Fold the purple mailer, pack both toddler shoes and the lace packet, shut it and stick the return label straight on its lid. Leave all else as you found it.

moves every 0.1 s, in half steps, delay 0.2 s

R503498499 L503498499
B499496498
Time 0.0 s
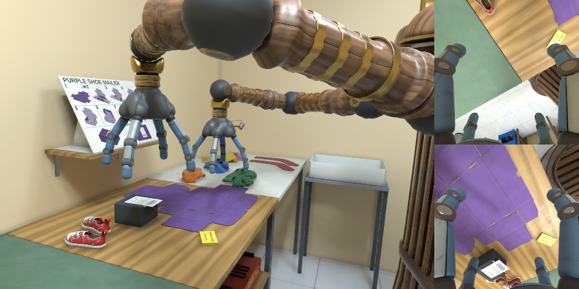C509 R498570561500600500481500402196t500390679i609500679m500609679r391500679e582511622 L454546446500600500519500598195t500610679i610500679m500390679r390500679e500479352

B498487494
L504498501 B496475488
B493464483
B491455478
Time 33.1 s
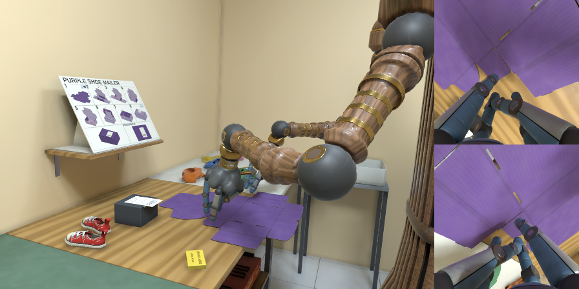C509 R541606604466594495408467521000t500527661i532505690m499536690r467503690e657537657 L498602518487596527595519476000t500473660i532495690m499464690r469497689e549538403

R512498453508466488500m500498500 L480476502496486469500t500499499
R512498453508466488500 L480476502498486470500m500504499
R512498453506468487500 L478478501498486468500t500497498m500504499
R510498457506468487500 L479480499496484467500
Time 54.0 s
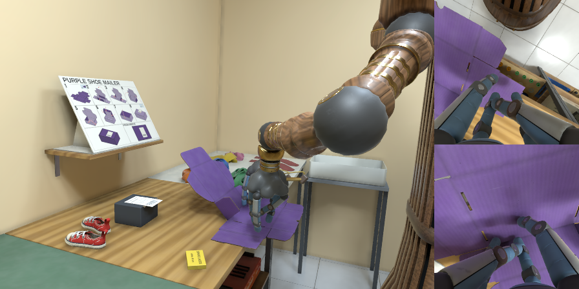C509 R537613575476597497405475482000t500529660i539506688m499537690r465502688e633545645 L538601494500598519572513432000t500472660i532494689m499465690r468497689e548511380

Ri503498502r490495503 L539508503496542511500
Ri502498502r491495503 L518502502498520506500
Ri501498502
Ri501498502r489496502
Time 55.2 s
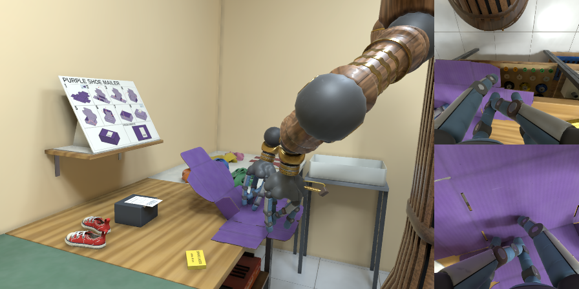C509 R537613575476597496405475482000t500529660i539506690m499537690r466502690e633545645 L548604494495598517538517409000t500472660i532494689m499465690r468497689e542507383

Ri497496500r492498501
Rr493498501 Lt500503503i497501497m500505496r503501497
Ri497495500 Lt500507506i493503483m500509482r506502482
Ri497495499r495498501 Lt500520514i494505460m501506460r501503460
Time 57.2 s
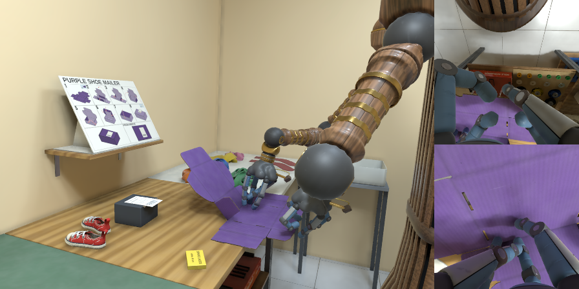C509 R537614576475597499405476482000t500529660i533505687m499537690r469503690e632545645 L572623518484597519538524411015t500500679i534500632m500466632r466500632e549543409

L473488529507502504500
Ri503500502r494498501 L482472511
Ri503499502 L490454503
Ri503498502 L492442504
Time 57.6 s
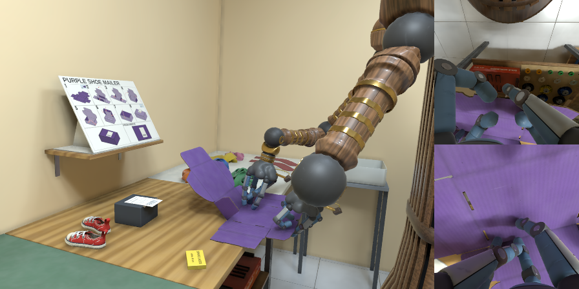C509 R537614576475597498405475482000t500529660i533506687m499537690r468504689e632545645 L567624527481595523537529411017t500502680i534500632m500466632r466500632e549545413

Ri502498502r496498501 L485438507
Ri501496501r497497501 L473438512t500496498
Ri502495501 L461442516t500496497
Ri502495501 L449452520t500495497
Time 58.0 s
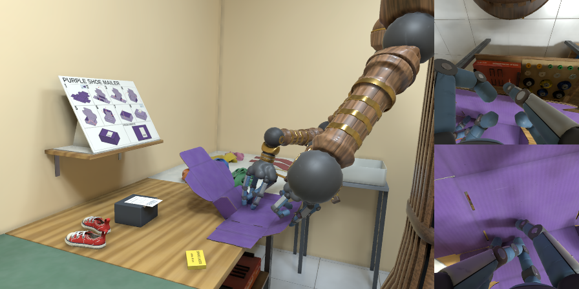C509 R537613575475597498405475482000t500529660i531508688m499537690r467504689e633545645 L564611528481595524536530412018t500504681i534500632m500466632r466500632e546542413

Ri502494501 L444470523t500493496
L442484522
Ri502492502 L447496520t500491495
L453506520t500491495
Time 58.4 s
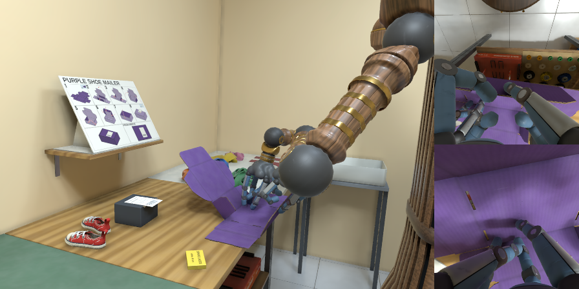C509 R536613575475597498405475483000t500529660i531509689m499537690r468504689e633546645 L553603533482595524536529411019t500504681i534500632m500466632r466500632e542540416

Ri505491502 L463512517
Ri507490502r497496501 L471514511t500492496
L480514508
Ri507490501 L485510506
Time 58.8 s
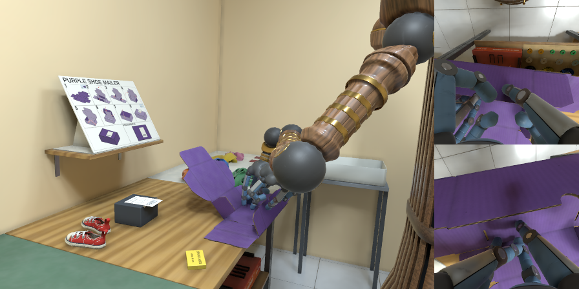C509 R536613575475597497405475483000t500529660i530508689m499537690r468504689e633546645 L545604536482595524536529411014t500500678i534500632m500466632r466500632e540540417

Ri508489501r496496501 Lt500498498
Lt500498498
Ri508488502 L498502499t500499499
Lt500501500
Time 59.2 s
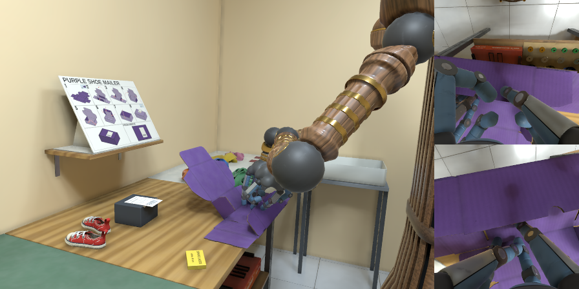C509 R536613575475597497405475483000t500529660i531508689m499537690r468504690e633546645 L542606538481595524536529411010t500495676i534500632m500466632r466500632e540540418

hold
Ri508488502 Lt500502501
Ri509488502r496496501 Lt500503502
Ri510487502
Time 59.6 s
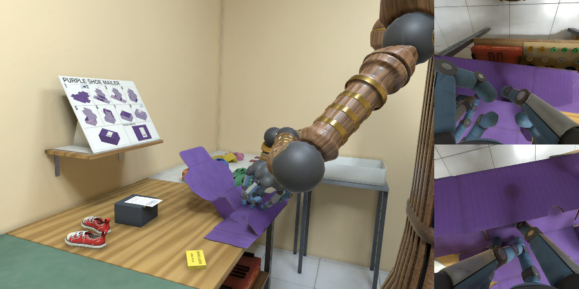C509 R536613575475597497405475483000t500529660i531507689m499537690r468504690e633546645 L541606538481595524536530412010t500496676i534500632m500466632r466500632e540540418

Ri506487501 Lt500504503
Lt500503502
Ri506487501 L501500498t500504503
Ri510487501 L510494495t500505503
L520488490t500505503
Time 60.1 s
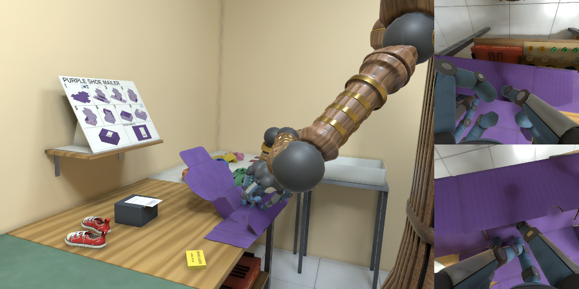C509 R536613575475597497405475483000t500529660i531506689m499537690r468504690e633546645 L541606538481595524536530412012t500497677i534500632m500466632r466500632e540540418

L532484488t500504502
Ri508488501 L541484485
Ri509488502 L549492481
Ri510488502 L551500480
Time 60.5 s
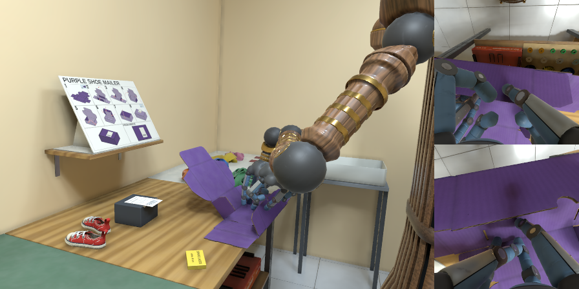C509 R536613575475597497405475483000t500529660i532505689m499537690r468503690e633546645 L546603536481595524536530412016t500501680i534500632m500466632r466500632e541540417

Ri511488503 L548512483t500499499
Ri510488502 L541516478t500498499
Ri508489502 L525508458t500498499
L507500437501498498500t500498499
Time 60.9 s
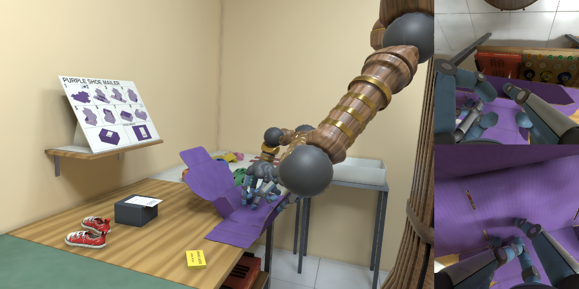C509 R536613575475597496405475483000t500529660i532505689m499537690r468503690e633546645 L557604531481595524536530412017t500502680i534500632m500466632r466500632e544541413

L495498428502496494500
L486500430505494491500
L475504432510488484500
L467508436512482479500
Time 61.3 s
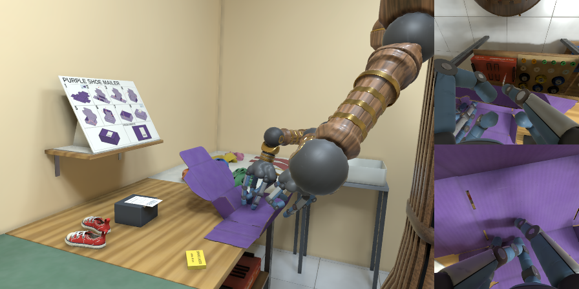C509 R536613575475597496405475483000t500529660i532505689m499537690r468503690e633546645 L559604519482595525538530413015t500500679i534500632m500466632r466500632e547535401

L464508439515480475500
Ri509489502 L464510439515480475500
L462510438515480475500
L464508443514480477500
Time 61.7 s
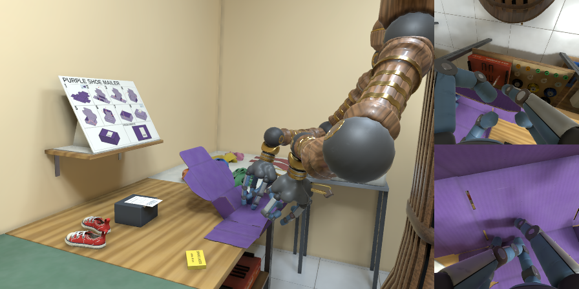C509 R536613575475597496405475483000t500529660i531505689m499537690r468503690e633546645 L552606503493594533555531422014t500500679i534500632m500466632r466500632e559519376

Ri510490502r497497500 L478504465509488486500
L493502489504496495500
hold
Ri511490502r499497500
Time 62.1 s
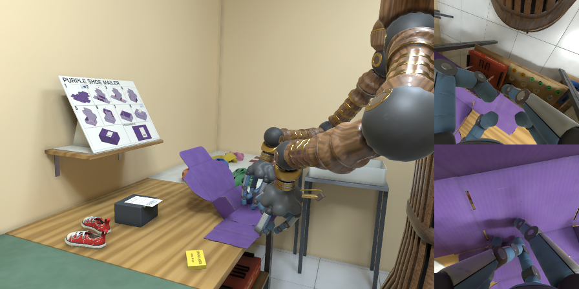C509 R536613575475597496405475483000t500529660i531505689m499537690r467503690e633546645 L546608494501592540567529432014t500500679i534500632m500466632r466500632e564511369

Rr500497500 L500500506500502500500
Ri511490502 L489512526500508500500
L480524546499512502500
L492518548
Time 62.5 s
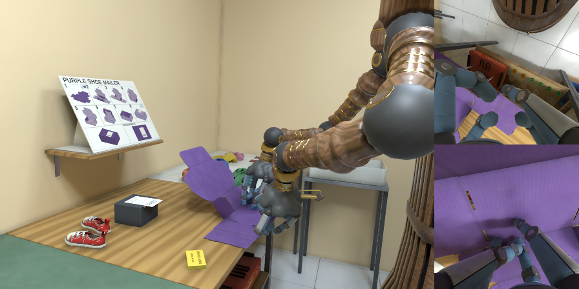C509 R536613575475597496405475483000t500529660i531505689m499537690r467504689e633546645 L545608494502591541567529431014t500500679i534500632m500466632r466500632e561512371

Ri512490502 L508504539500502500500
Rr501497501 L499494523501498498500
L481488513501494498500
Ri511491502 L464484517499492497500
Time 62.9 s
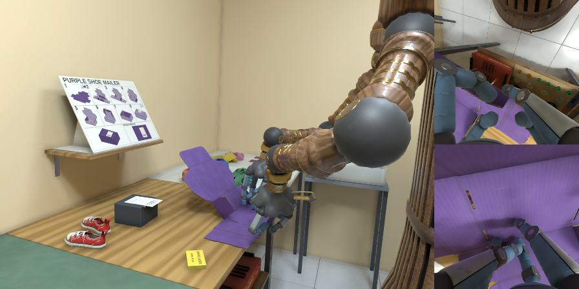C509 R536613575475597496405475483000t500529660i531505689m499537690r467503689e633545645 L544611503504591540563529428014t500500679i534500632m500466632r466500632e556516377

Rr497497501 L457480527499492497500
Rr500497500 L461482540501494498500
Rr502497499 L471484549
Rr503497499 L481488555497500501500e456510548
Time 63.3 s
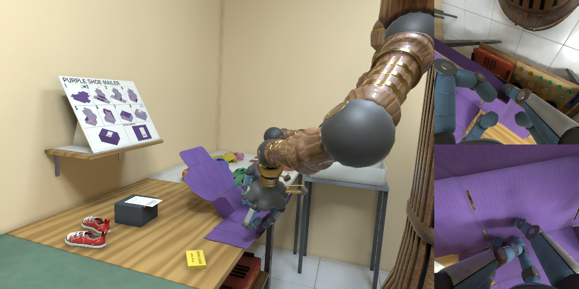C509 R536613575475597496405475483000t500529660i532505689m499537690r468503690e633546645 L537608507504592540568527431015t500501679i534500632m500466632r466500632e552517380

Rr500497500 L491492558496500501500
Rr497497500 L501496559489500501500t500498499
L512500557485500499500
L522504554486502493500
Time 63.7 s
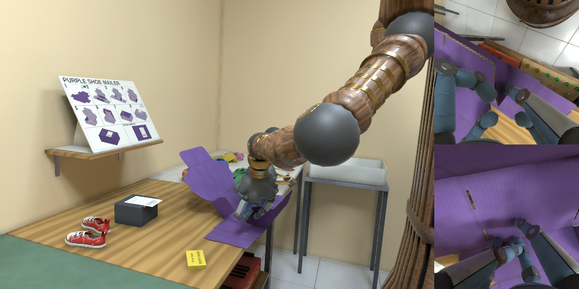C509 R536613575475597496405475483000t500529660i532505689m499537690r469503690e633545645 L532605519504592539568526432016t500501679i534500632m500466632r466500632e542519391

L528508548487504483500
Ri511492503r500497500 L534512541479506474500
L537514534472506469500
Rr501497500 L526508522482504479500
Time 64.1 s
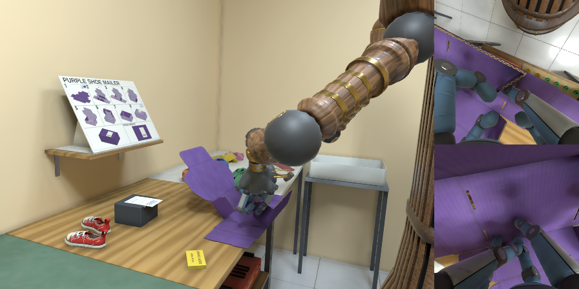C509 R536613575475597496405475483000t500529660i532505689m499537690r467504689e633545645 L536606530511595528569513428014t500499678i534500632m500466632r466500632e532523408

L510500508494502492500
Ri513492502r501497500 Lt500501501
L498498495503500503500e498494493
L482494483516496516500t500502501e517492451
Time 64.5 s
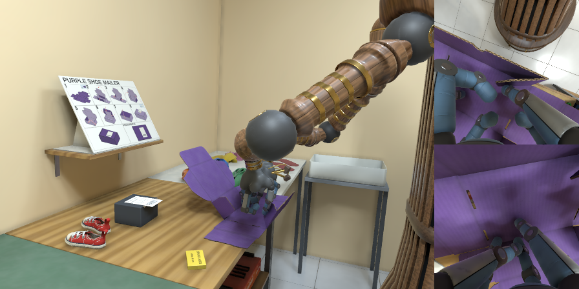C509 R536613576475597495405475483000t500529660i532505690m499537690r468504689e634545645 L542608535527595515567493426013t500499678i534500632m500466632r466500632e526524422

Ri512492502 L466490469526494530500
L466488457524494529500t500502501
Rr501496501 L470490452516496522500
L469498449510498514500
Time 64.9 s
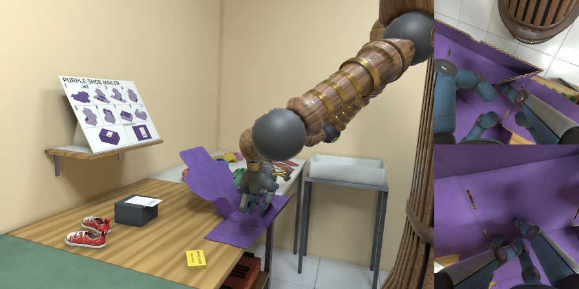C509 R536613576475597495405475483000t500529660i533505690m499537690r468504689e634545645 L537607532515596525568508428014t500500679i534500632m500466632r466500632e530523411

L466504446511498506500t500499499
Rr500496500 L468508440510498501500
Rr508496498 L469506437508498503500e536472438
Rr499496500 L480506430496494511500
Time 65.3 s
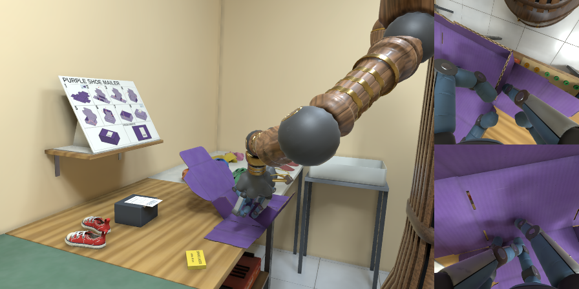C509 R536613575475597496405475483000t500529660i532505689m499537690r469504690e634545645 L529606519503593536568524431015t500500679i534500632m500466632r466500632e542519391

Rr498496500 L495504422483490519500
Ri512492503 L509504418475488525500
Rr493496501 L519506420472484526500
Ri514491503r492496501 L534516425482474521500
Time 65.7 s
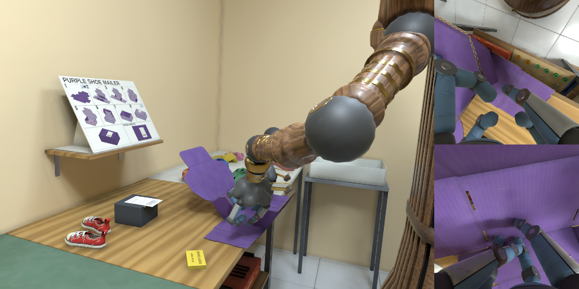C509 R536613575475597494405475483000t500529660i531505689m499537690r474503689e634545645 L525608502492595531569528433015t500500678i534500632m500466632r466500632e550515381

Rr491497501 L545522437495468513500
Rr490497501 L533514465501478504500
Rr489497500
Ri516491503 L502502501
